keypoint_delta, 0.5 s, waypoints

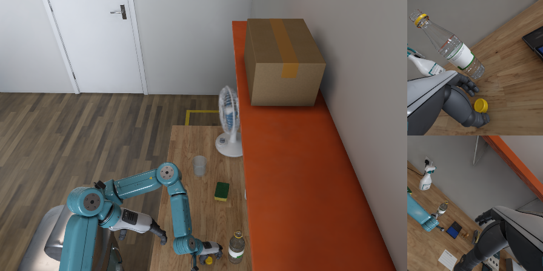R -178 814 446, 0 100 0, 100 0 -3, 96, tips 15 -12 123, 21 106 124, 4 106 125. L 21 1306 615, 0 100 0, -88 0 -47, 52, tips 15 -13 124, 24 -80 125, 6 -80 125. Camera 1324, 0 68 73, 100 1 0

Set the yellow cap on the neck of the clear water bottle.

R500500500499500499499500500 L500512502496500498504500502t500500500i500500500m500499500
